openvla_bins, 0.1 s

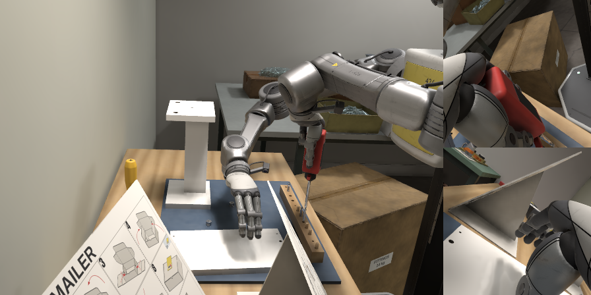R 66 200 979, 0 99 -13, 13 -13 -98, 99, tips 9 -6 132, 25 109 135, 7 108 136, -11 109 131. L 228 29 1021, 2 95 32, -40 31 -87, 35, tips 14 -24 133, 25 -76 135, 6 -76 135, -11 -47 60. Base. Camera 590, 6 -94 -35

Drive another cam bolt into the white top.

128 128 128 128 128 128 255 128 128 128 128 128 128 128 128 128 128 128 128 128 126 127 128 128 128 51 128 128 127 128 128 128 128 128 128 128 128 128 128 128 128
